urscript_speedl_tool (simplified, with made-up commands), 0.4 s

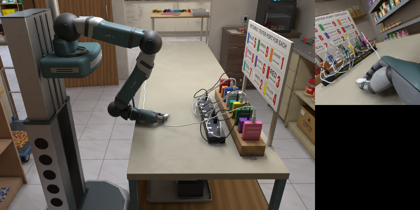R 23 630 1112, 76 36 55, 59 -1 -81, 4, tips 17 32 125, 16 58 125, 6 44 66. Base. Camera 639, -1 45 89, 100 1 0

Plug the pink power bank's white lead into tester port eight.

speedl(in_tool([0.037, 0.004, -0.014, 0.03, -0.19, -0.02]), a=5)
rq_move(255)
set_thumb([0.001, 0.026, -0.009])
set_index([0.005, -0.027, -0.012])
set_middle([0.000, 0.004, -0.010])
set_base([0.000, 0.000, 0.000])
